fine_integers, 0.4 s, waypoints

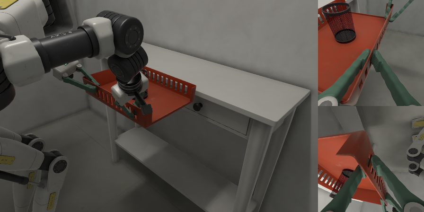R 239 -527 656, 38 34 -86, -92 24 -31, 3. L 264 -310 671, 22 -88 -42, -97 -16 -18, 3. Camera -250 -1004 1055, 70 53 -48, 61 -79 2
23919,-52667,65644,-16680,20050,266,267,26355,-31042,67083,16281,-15502,12203,283

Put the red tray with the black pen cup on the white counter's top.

24853,-52631,71688,-16368,20200,164,0,27840,-31066,72935,16970,-15285,12381,15
